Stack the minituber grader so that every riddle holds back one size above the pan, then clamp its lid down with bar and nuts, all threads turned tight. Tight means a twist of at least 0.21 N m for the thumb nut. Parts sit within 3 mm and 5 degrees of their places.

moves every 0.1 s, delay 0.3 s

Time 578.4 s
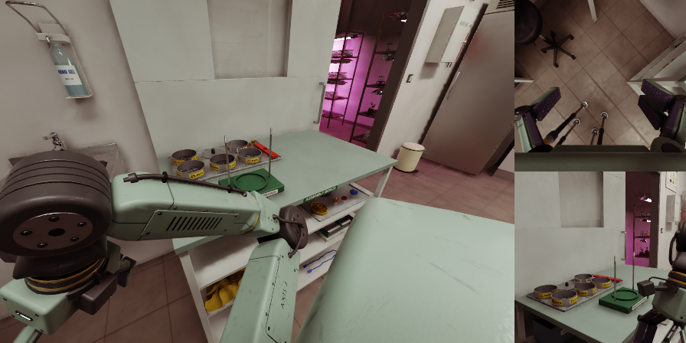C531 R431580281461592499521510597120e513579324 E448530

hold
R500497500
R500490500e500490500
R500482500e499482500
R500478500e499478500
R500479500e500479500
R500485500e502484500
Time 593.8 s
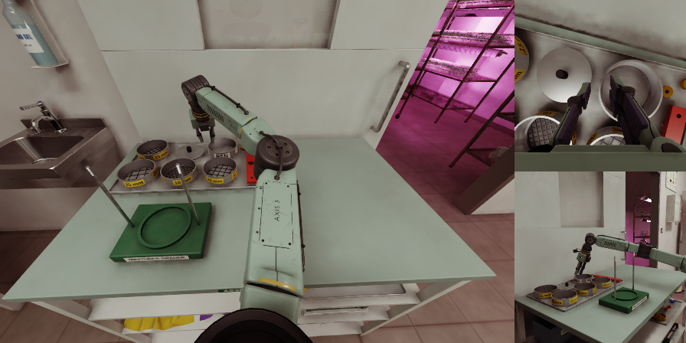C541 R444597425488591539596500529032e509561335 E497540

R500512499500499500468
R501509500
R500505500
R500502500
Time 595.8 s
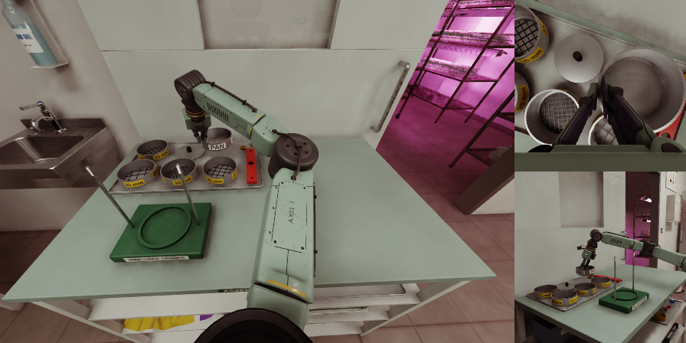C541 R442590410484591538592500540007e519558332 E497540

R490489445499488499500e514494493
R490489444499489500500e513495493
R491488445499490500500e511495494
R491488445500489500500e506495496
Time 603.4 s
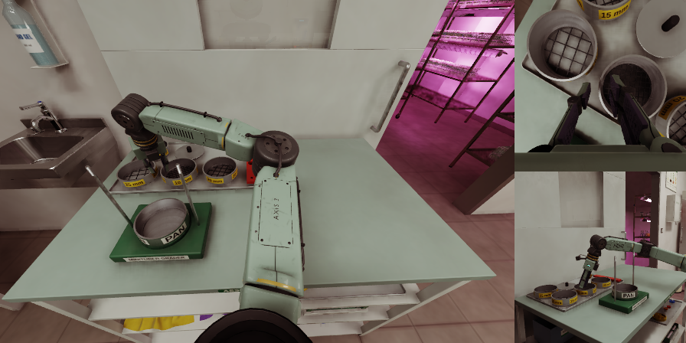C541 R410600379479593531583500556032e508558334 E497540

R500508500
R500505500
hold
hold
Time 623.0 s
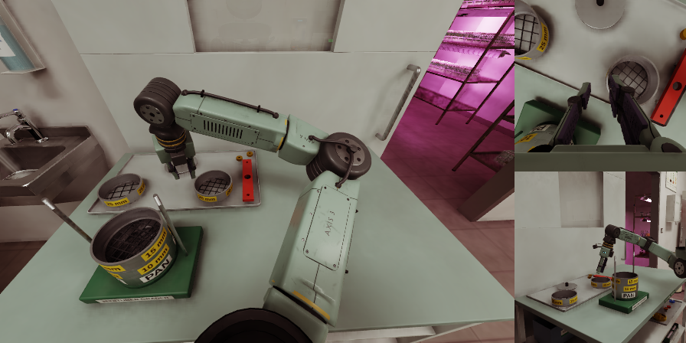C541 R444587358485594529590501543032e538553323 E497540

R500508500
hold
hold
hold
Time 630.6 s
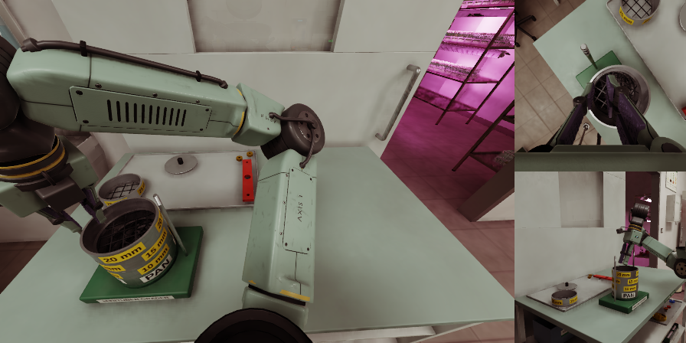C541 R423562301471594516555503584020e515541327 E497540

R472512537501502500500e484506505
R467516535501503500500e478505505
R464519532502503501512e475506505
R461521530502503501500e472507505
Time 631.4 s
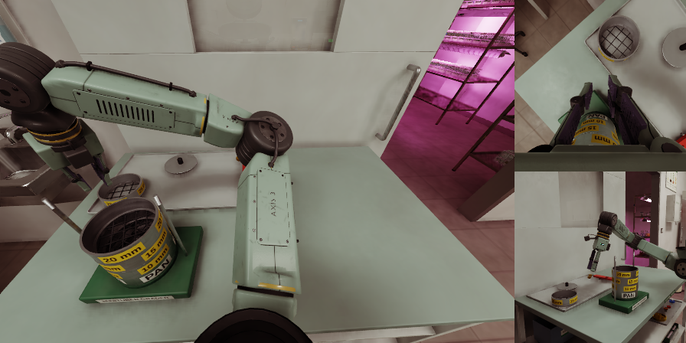C541 R399572332473594519561501580030e501546331 E497540

R460524525502503501500
R464523522
R471521518501502501500
R481521512
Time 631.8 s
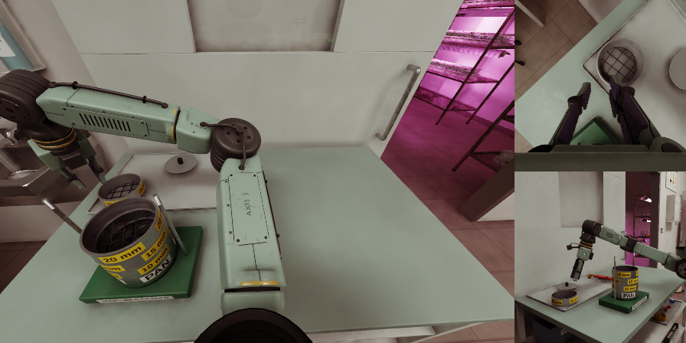C541 R382582344474594521564500577032e487549332 E497540

R489519506
R495514502
R499508499
hold
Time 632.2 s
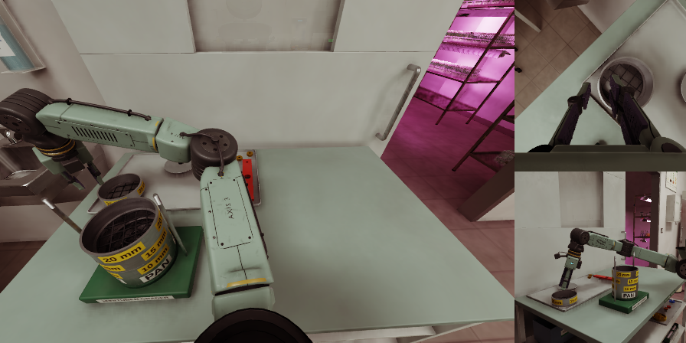C541 R372591352474594522565500576032e475555331 E497540

hold
hold
R500505500e501498500
R500511500
R500518500
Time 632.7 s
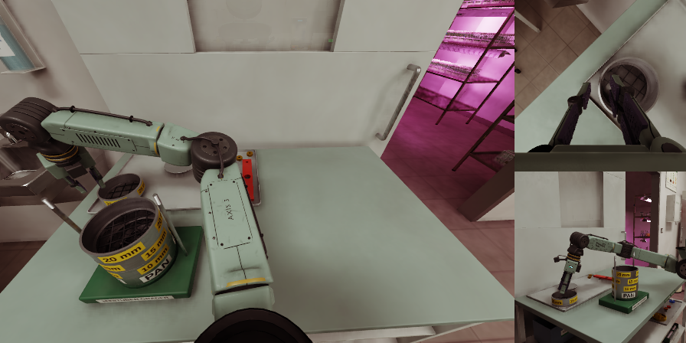C541 R371594352474594523565500576032e475557332 E497540

R500523499
R500523499
R500520500500501500468
R500513500
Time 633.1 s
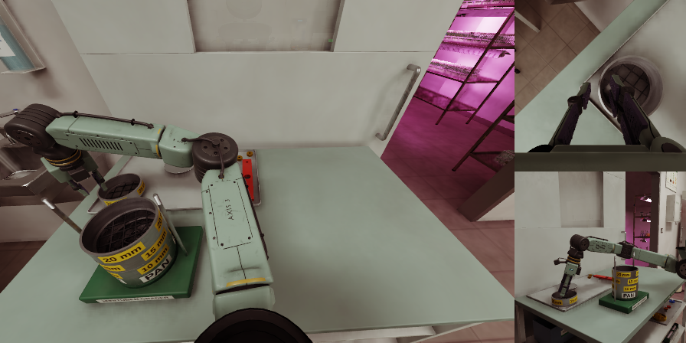C541 R371599352473594523565500576032e476559332 E497540

R500508500
hold
hold
hold
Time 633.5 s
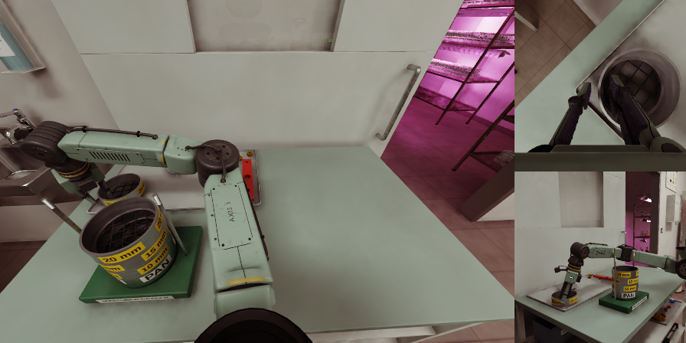C541 R371607351474594523566500575028e476563333 E497540

hold
hold
R500492500
R500483500e498489498
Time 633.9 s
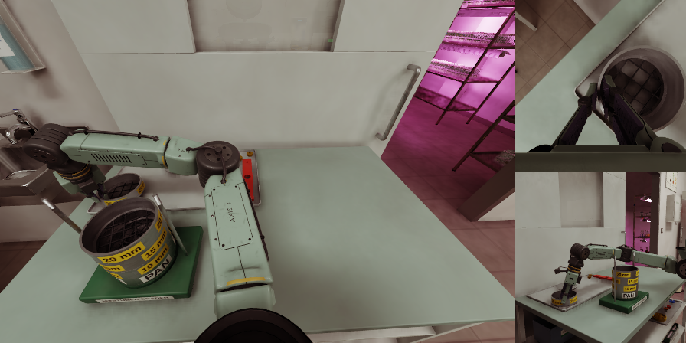C541 R371608351474594523566500575009e476564333 E497540

R501471498e499481496
R505462496
R512458491501498499500
R520460486
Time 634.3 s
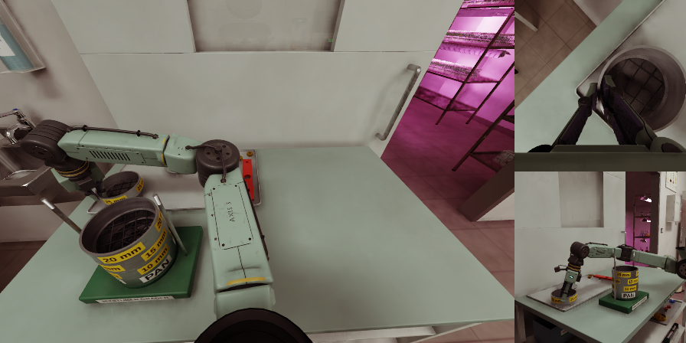C541 R371605351474594523566500575008e476562333 E497540

R527461480500498500500
R531462478500497500500e527480499
R533464476500497499500e527481498
R534466475499497499500e526483497
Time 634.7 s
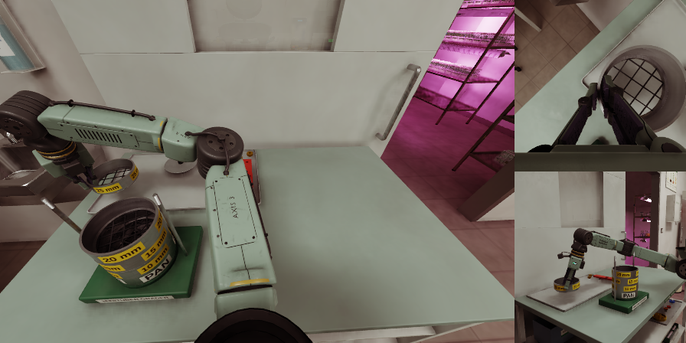C541 R376588348473594523565500576008e479553332 E497540

R535468474499497499500e527484496
R536471473500498499500e527486495
R536474471500498499500e527488495
R537478469500497499500e527491495
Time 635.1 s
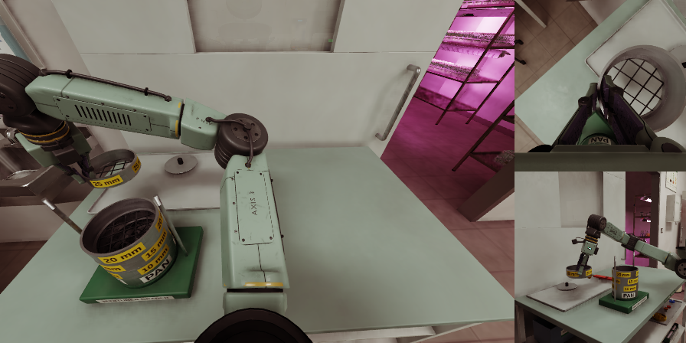C541 R390573337472593522562500579008e491546331 E497540

R536482466500497499500e526493495
R533487464499498499500e522494495
R529492462499498499500e518495496
R524496461500498499500e513495496
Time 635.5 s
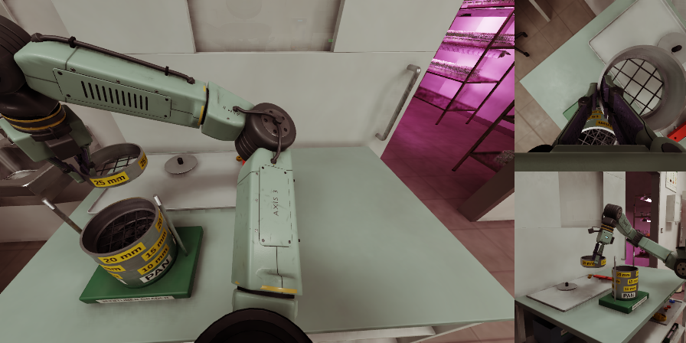C541 R405561325471593521559500581008e504541329 E497540

R519500460500498499500e508494496
R515502460499498499500e504493496
R511504463499498500500e500494497
R508505468500498500500e498495498
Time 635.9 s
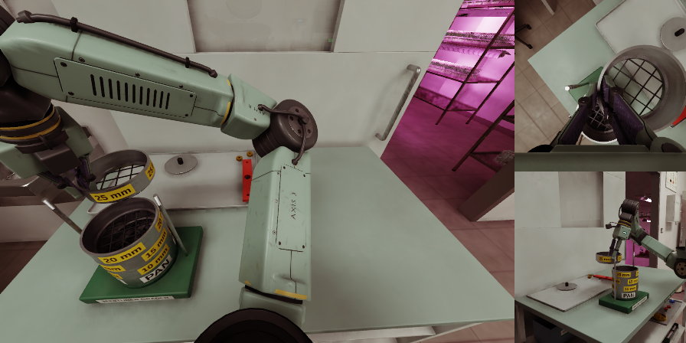C541 R418557309471593520556499583008e511538327 E497540

R505507478e497497499
R502507489e498500500
R500505496e500501501
R500503499e500501501
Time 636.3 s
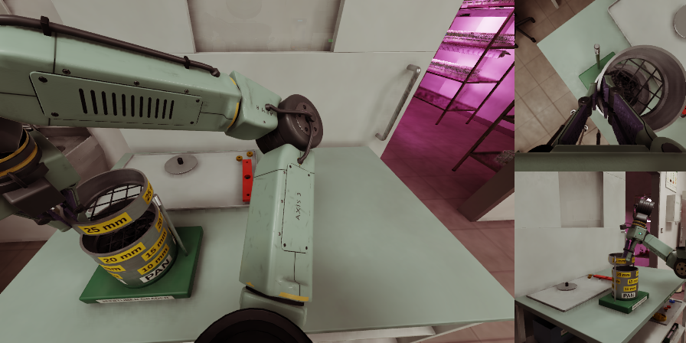C541 R423559293470593520554499584008e512536325 E497540

Re500501501
hold
R500500500
hold
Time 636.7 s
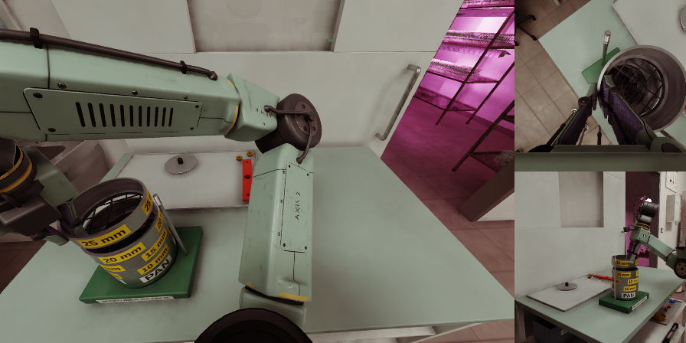C541 R423561290470594519554500584008e512536325 E497540

hold
R500500500500500500500
R500501499499500500500
R501503499498500501500
R501505499
R501506500499500501500
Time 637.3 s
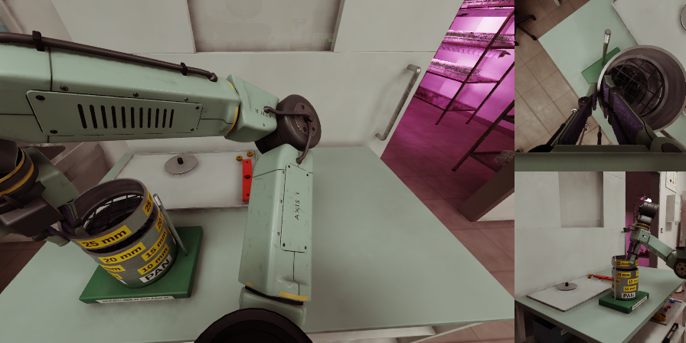C541 R423562290470594519554500584008e512536326 E497540

R500506500
R500506500
R500506500
R500504500
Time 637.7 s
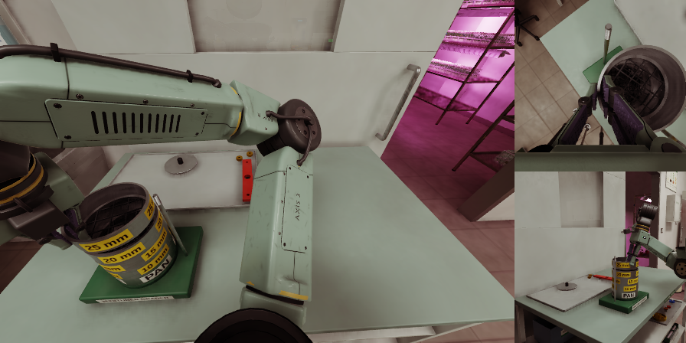C541 R424564290469594516554503584008e513539327 E497540

R500503500e502500500
Re503498499
hold
hold
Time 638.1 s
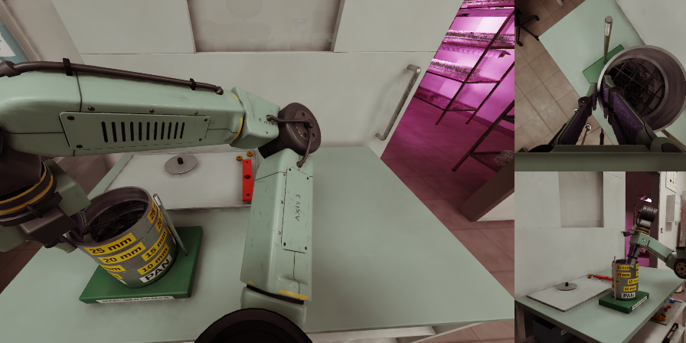C541 R424566290469594516554503584008e513540327 E497540

R500501500500500500512
hold
hold
hold
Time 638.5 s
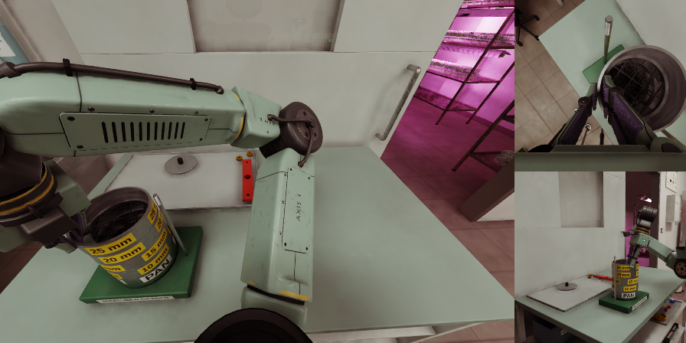C541 R424566290469594516553503584008e514540327 E497540

hold
hold
R500496500
R500489500
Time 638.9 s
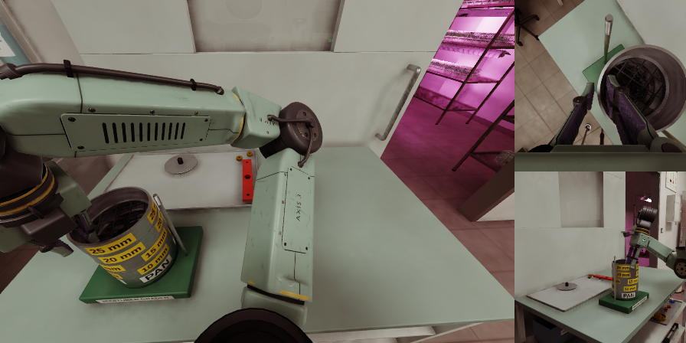C541 R424567290469594516553503584020e514540327 E497540

R500481503
R499474510500501500500
R499474522500503500500e503493496
R498482535500505500500e506497497
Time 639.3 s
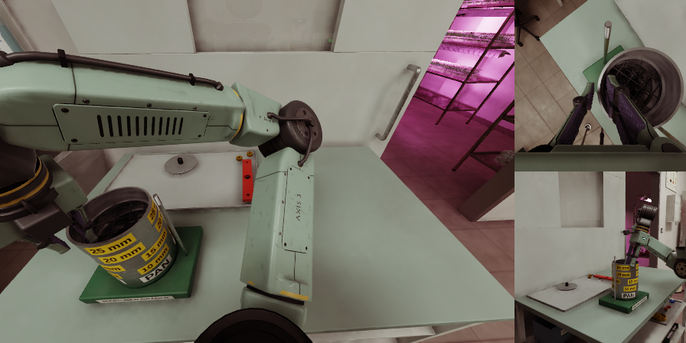C541 R424563290469594516553503584020e513539327 E497540

R497490545500506499500e507503500
R497499548500506499500e506507502
R497504551501507500500e506509503
R497508553501507500500e505510504
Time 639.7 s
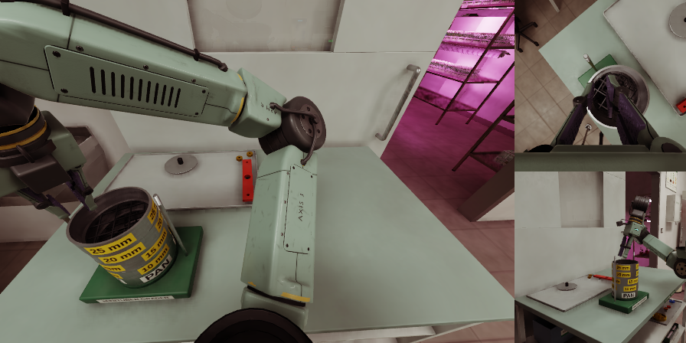C541 R423554301470594517558503582020e514537326 E497540

R497512552501507500500e504511504
R497516553501508500500e503511504
R498518552501508500522e501511504
R498519552502507500500e499511505
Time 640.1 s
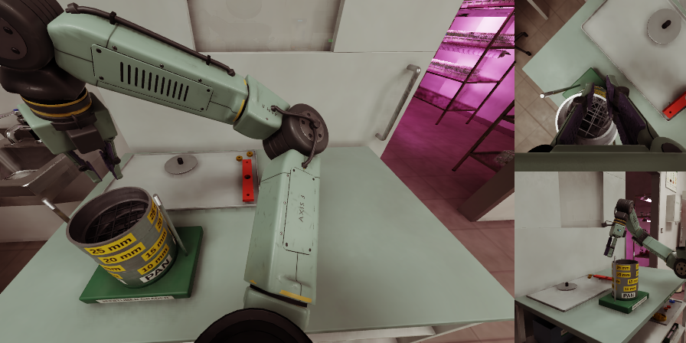C541 R422556324473594520566503575020e516541327 E497540

R497520551502507500500e497511505
R497521552501508500500e495511505
R497522552501508500500e493511505
R497521552502507500500e492510505
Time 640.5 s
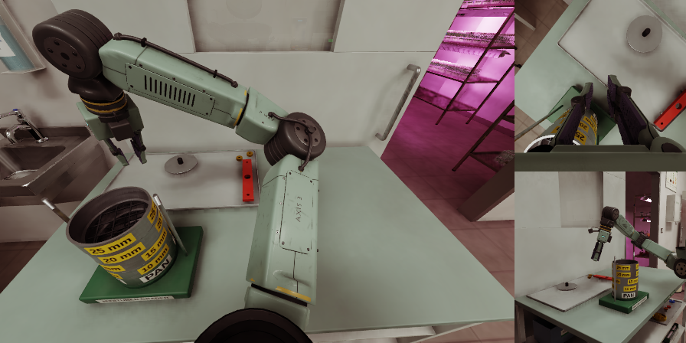C541 R421564346476594524573502568028e517546329 E497540

R497522551502507500500e491510505
R497522552502508500500e488510505
R496522552502508500500e485511505
R496522550502507501500e483511505
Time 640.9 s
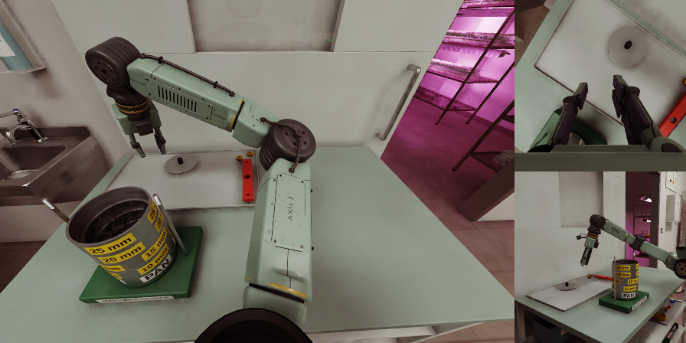C541 R420572368479594527580501560042e514550331 E497540

R497522547502507501500e482511505
R497521544502506501500e482510504
R497521536502505500500
R498522524502504500500
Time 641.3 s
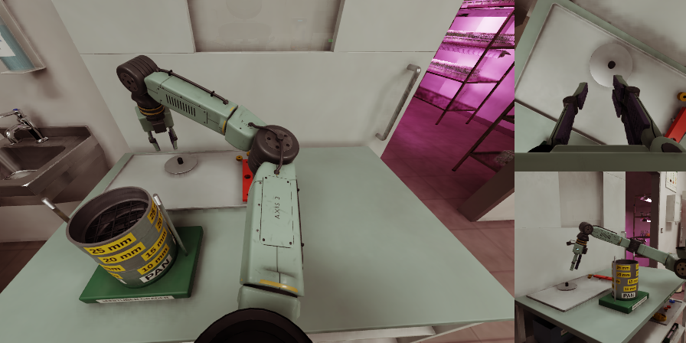C541 R419582390482594530586500550042e507554333 E497540

R498519512
R499514505
R499508501
R499503500
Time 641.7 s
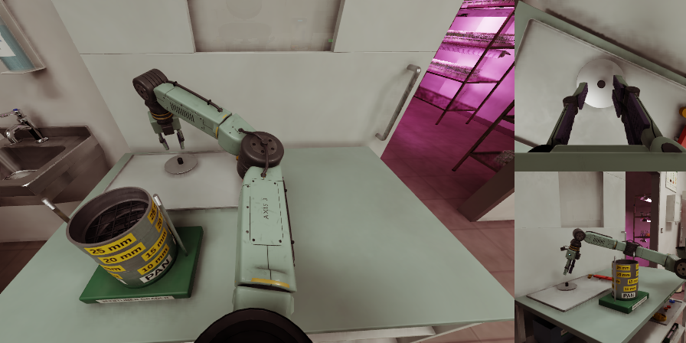C541 R418591403485593532590499544042e500559335 E497540

hold
hold
hold
R500504500
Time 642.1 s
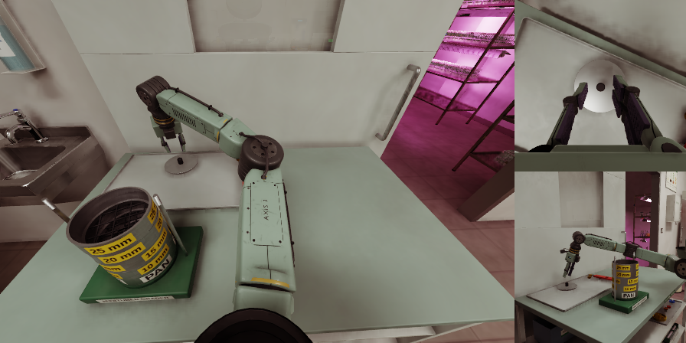C541 R418594404484593533590499544042e500561335 E497540

R500508500
R501515500
R501520499499501501500
R501521500e505507501
R500519500e503506501
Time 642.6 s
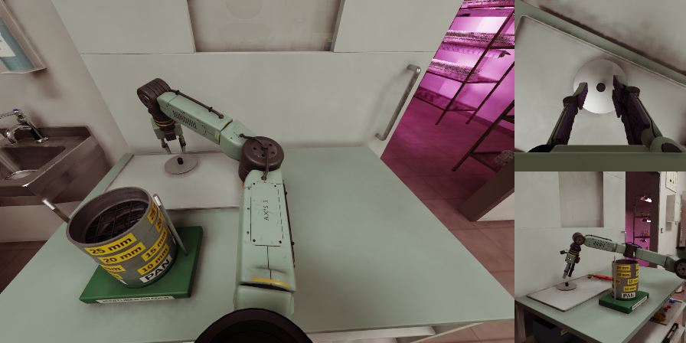C541 R418596404484593533590499544042e500562335 E497540

R500514500
R500512500500500500460
R500509500500500500460
R500505500500500500460
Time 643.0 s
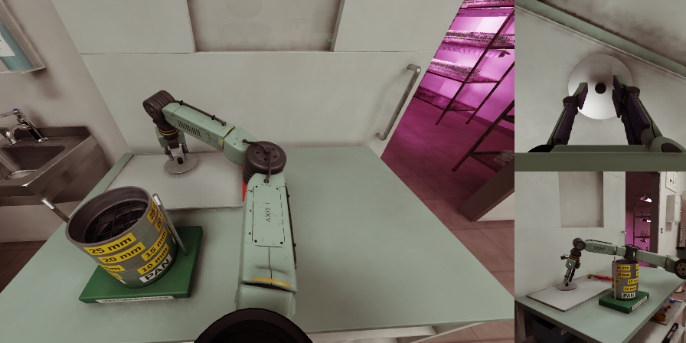C541 R418605404484593532590501543042e502565336 E497540

R500502500500500500463
hold
hold
hold
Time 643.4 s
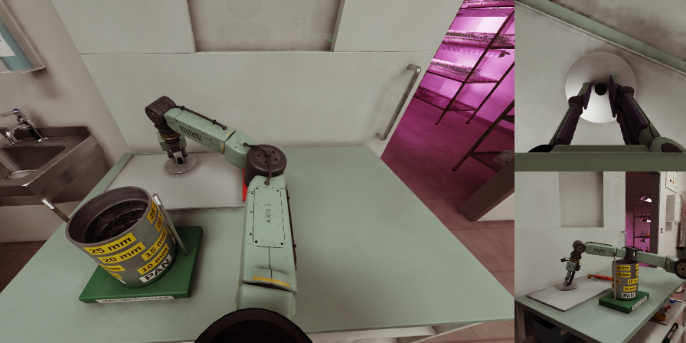C541 R418608404484593532590500543026e503568336 E497540

hold
R500493500
R500484499
R500471497
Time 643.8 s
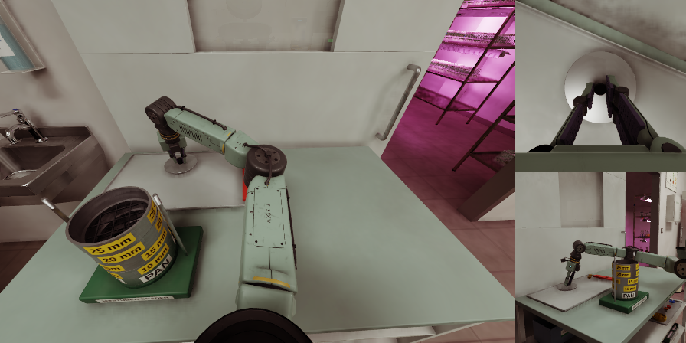C541 R418608404484593532590500544019e503568336 E497540

R501461493500499500500
R502458483500497500500e505477496
R504462472500496499500
R506464463500496500500
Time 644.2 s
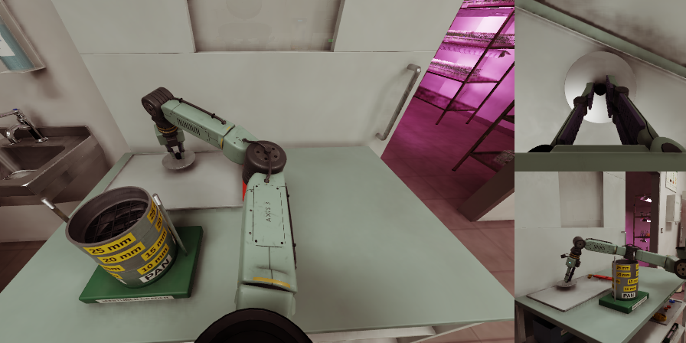C541 R418599403484593532590501544019e502565336 E497540

R506467458500495500500
R506467456499494500500e518483493
R506467455499494500500e515482493
R507467456499494500500e513484493
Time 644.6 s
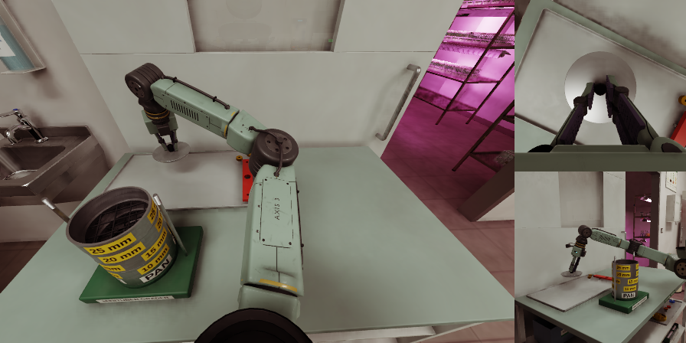C541 R420583390482593532587500549019e507557334 E497540

R507468455499494500500e511484493
R507468454500494499500e510484492
R506470452500495499500e509484492
R507473452499495500500e508485492
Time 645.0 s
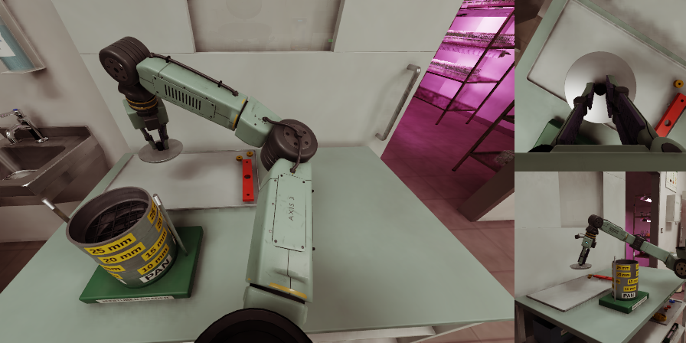C541 R423569371479593530583501556019e514550331 E497540

R507475451499494500500e507487493
R507479450499494500500e506489493
R507482448499494500500e505489493
R507486446499494500500e505490494
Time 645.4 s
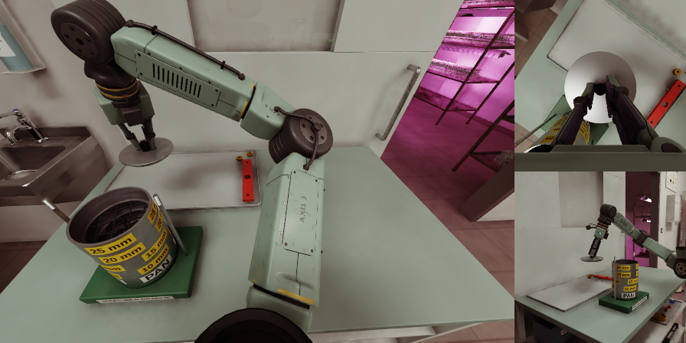C541 R426557350477593529578500563019e519543327 E497540

R508491446499495500500e504491495
R508496448499495500500e502493496
R507500449499494500500e501494496
R506503456499495499500e500495497
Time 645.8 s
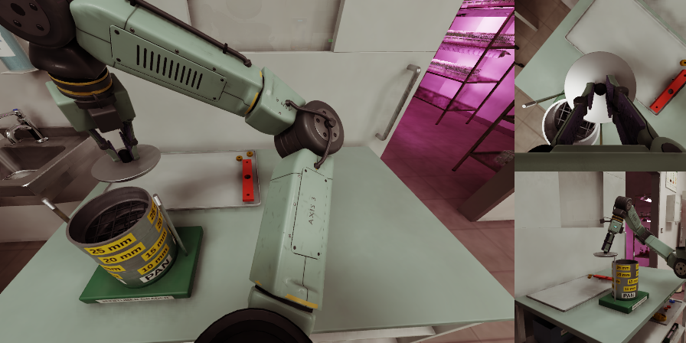C541 R429550328475593526572500569019e521538324 E497540

R505505464499496500500e499497498
R503506476
R501507487499499500500
R500506495
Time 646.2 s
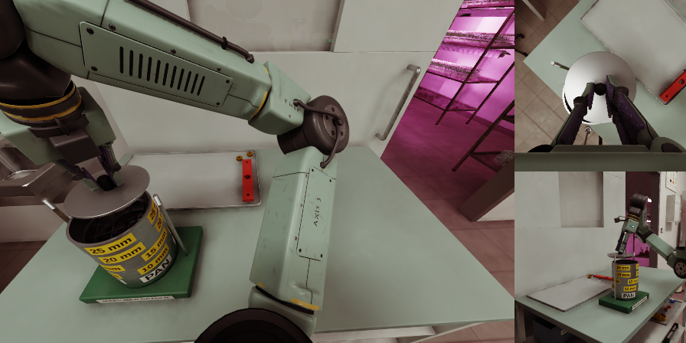C541 R432550308473593525567499574019e522535322 E497540

R500504499
hold
hold
hold
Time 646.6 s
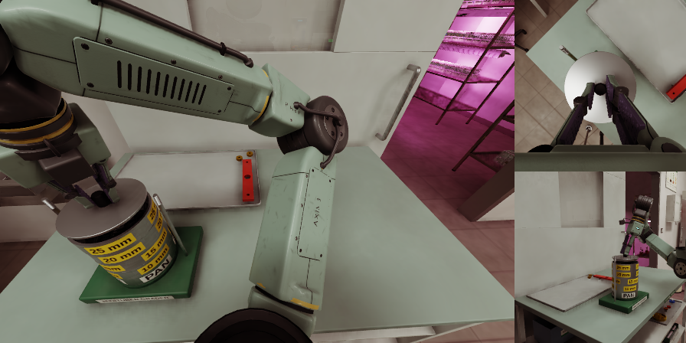C541 R432553302473593523566500575019e522535322 E497540

R500501500
R500502500
R500503500500500501500
R500504500
R500505500
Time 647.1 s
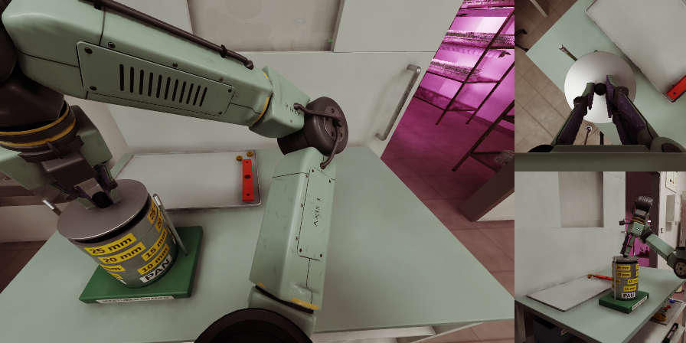C541 R432554302473593523566500575019e522536323 E497540

R500506500
R500506500
R500505500
R500503500
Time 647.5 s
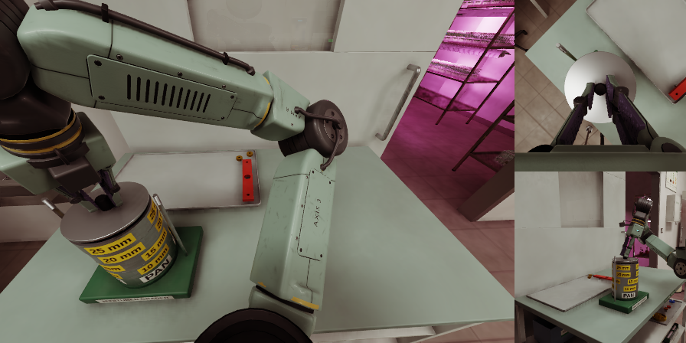C541 R432556303472593523566501575019e523537323 E497540

R500502500
hold
hold
R500501500500500500513
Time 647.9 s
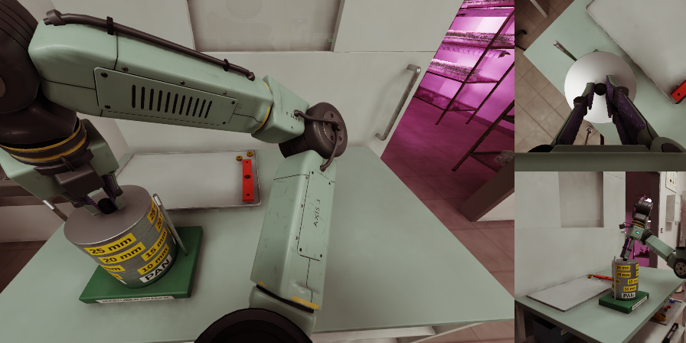C541 R432558303472593523566501575019e523538324 E497540

hold
hold
hold
R500499500
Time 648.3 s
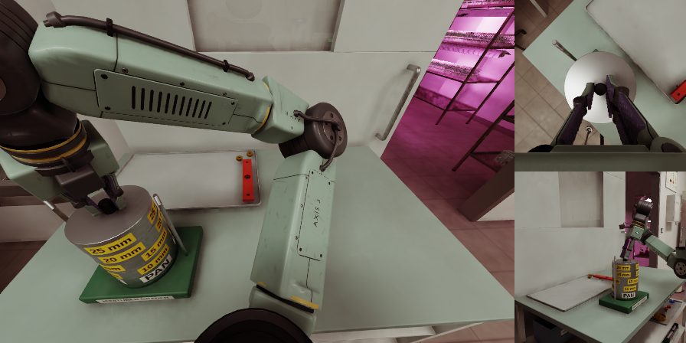C541 R432558303472593524566501575022e523539324 E497540

R500493500
R501486501
R505481508500502500500e504493495
R511481518499504500500e510495494
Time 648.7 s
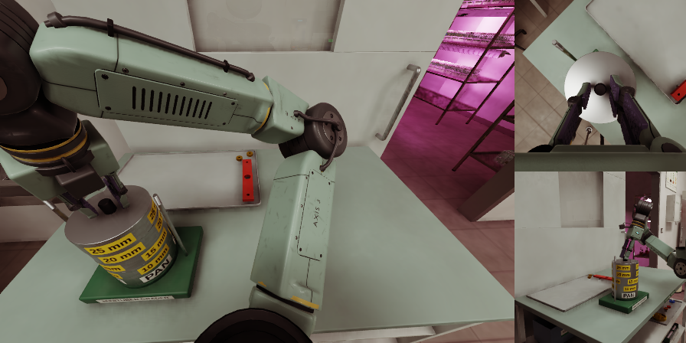C541 R432558303472593523566501575032e523539324 E497540

R519488530498507499500e517504496
R524499539497510499500e522512498
R527508543497511499500e530510492
R528513543498512499500e534505486
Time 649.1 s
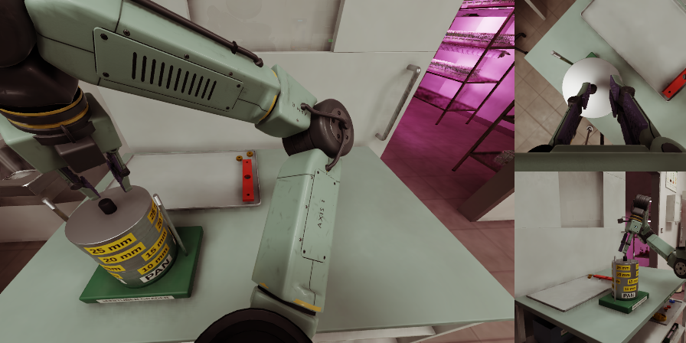C541 R436550308473593524569501573032e525537322 E497540

R528516543500512499500e531508487
R527519541501511499500e525515493
R527522541501512500500e526510488
R527523540501512500530e526503483
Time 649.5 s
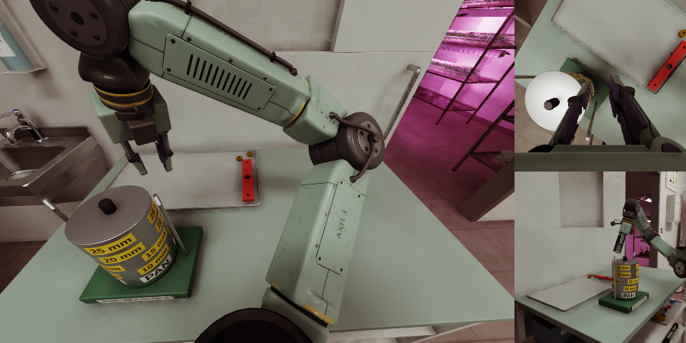C541 R447554326479595524580503560032e537541319 E497540

R528523540501512499500e521506487
R528524540501511499500e516512493
R526525540501511499500e513514496
R526524540500511499500e510513497
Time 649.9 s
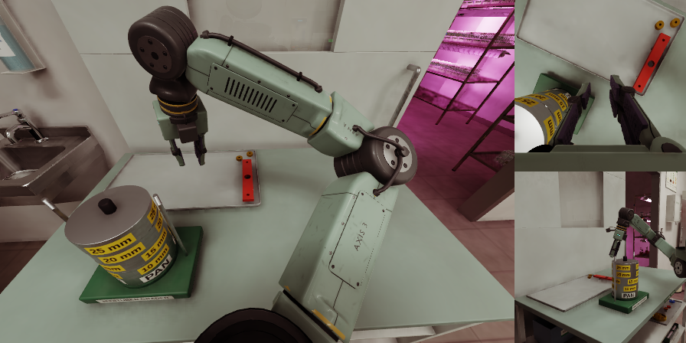C541 R459563344484595528589502545035e548545314 E497540

R527523539499511499500e507512499
R527524540499511499500e505511500
R526523539498511499500
R526523538497511499500
